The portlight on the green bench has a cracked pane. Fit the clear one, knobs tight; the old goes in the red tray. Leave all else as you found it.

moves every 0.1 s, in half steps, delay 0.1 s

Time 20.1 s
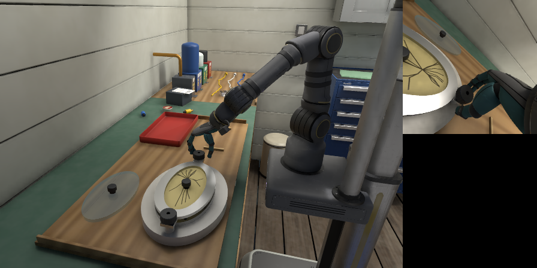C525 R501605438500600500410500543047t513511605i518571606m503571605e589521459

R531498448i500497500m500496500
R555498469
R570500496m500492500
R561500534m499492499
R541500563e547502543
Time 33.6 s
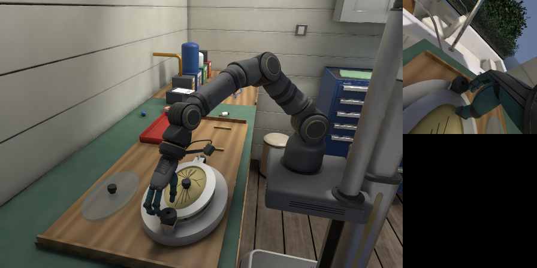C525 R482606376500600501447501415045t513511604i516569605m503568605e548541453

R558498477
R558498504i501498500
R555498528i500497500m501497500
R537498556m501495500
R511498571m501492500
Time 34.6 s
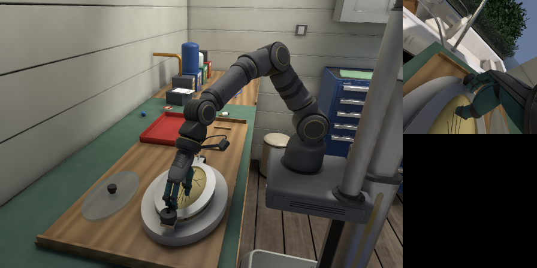C525 R485605384500600500448500415040t513511604i518562605m504565605e551537459

R471500445i500506500m499503500
R503500441i500508500m500503500
R528500448i501508500
R549498461i502505500
R555496480i502501500
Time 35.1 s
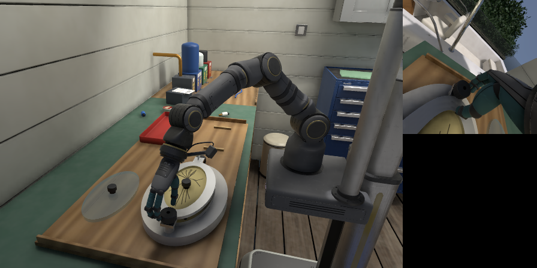C525 R485605373500600501447501415046t513511604i518570605m503568605e549540452

R558498504i500498500
R555498528i500497500
R537498556m500495499
R511498571m500493499e519480550
R474498567
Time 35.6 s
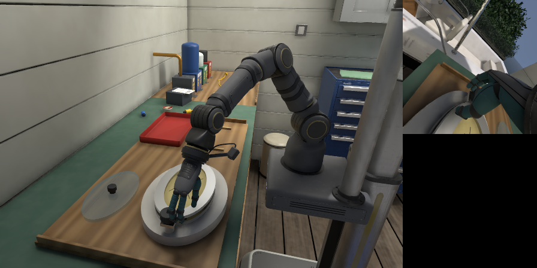C525 R495605379500600500448500415045t513511604i518568605m504568605e557533458

R444500548m499497500
R430504518
R430502491m499501501
R449500465m500502500
R471500445m500502500
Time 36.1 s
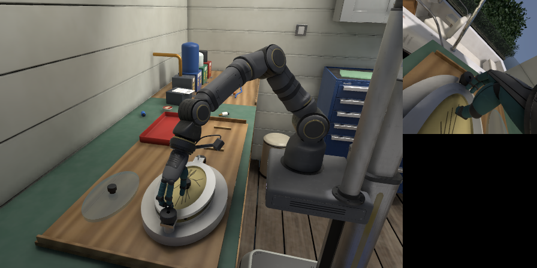C525 R483605384500600500448500415040t512511604i518562605m503566605e549539459

R503500441i500508501
R525500447i501508501
R530498467
hold
Ri500498500
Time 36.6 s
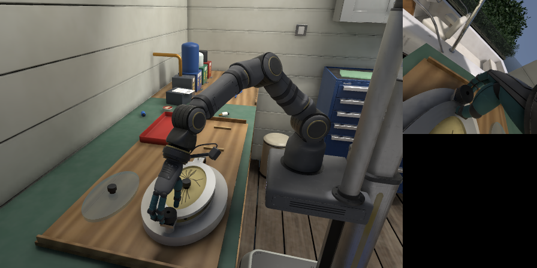C525 R485605373500600501448501415046t513511604i518571606m503568605e548540452

Ri500497500
hold
R503498500
R520498495
R540498493
R553498508
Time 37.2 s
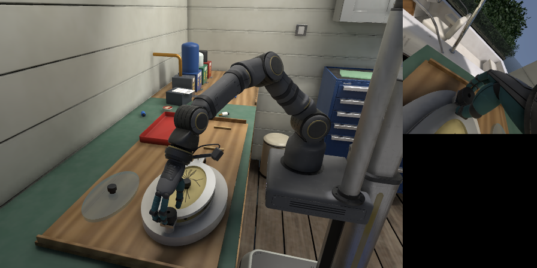C525 R487605372500600501447501415045t513511604i518568606m503569605e550539452

R555498528m501497500
R537498556
R512498570m500493500
R474500567m499494499
R444500548
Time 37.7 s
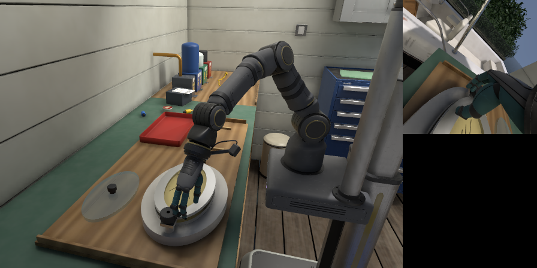C525 R494604382500600500448500415044t513511604i518568606m505566605e557532460

R428504519
R431502492m499501500
R449500465m500502501
R471500445i500506500m500503501
R503500441i500508500
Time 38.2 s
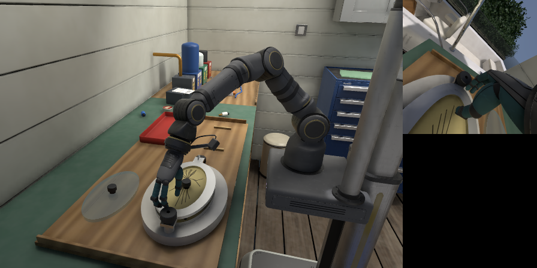C525 R482605382500600500447501415040t513511604i517562605m503566605e548540456

R528500448i501508500m500501500
R549498461
R555496480
R558498504i500498500
R555498528i500497500
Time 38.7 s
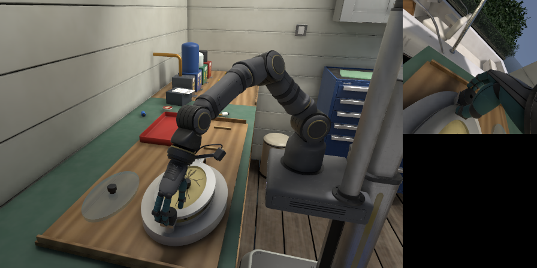C525 R489605372500600501448500415047t513511604i518571605m503571606e552537453

R537498556m500495499
R511498571m500493499
R474498567m499493499
R444500551m499495499
R428504519
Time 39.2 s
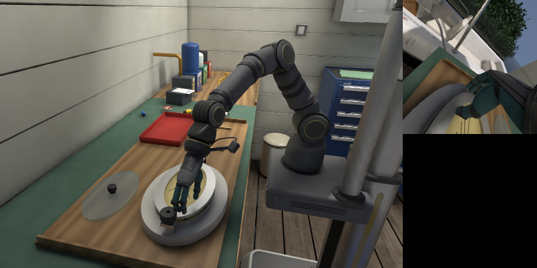C525 R493604383500600500448500415043t512511604i518568605m504566605e556533460

R431502492m499500500
R449498462m500502501
R471500445i500506500m500503501
R503500441i501507500
R529498449i501507500
